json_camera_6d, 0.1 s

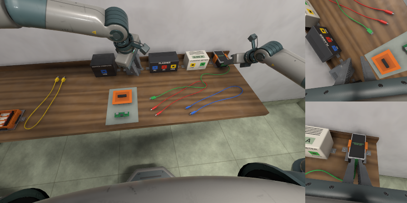R 467 -243 785, -7 -14 99, 99 -9 6, 11. L -74 -154 616, 13 27 96, -33 92 -21, 30. Base. Camera 565, 0 -57 -82
{"right": {"position": [0.467, -0.243, 0.785], "rotation": [-0.079, -0.987, -0.143, 0.994, -0.088, 0.059], "gripper": 0.011}, "left": {"position": [-0.074, -0.154, 0.616], "rotation": [0.936, 0.286, -0.204, -0.327, 0.920, -0.215], "gripper": 0.030}, "base": [0.000, 0.000, 0.000]}

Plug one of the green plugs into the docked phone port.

{"right": {"position": [0.466, -0.242, 0.784], "rotation": [-0.078, -0.986, -0.144, 0.994, -0.087, 0.059], "gripper": 0.000}, "left": {"position": [-0.074, -0.154, 0.615], "rotation": [0.936, 0.286, -0.204, -0.327, 0.921, -0.212], "gripper": 0.030}, "base": [0.000, 0.000, 0.000]}
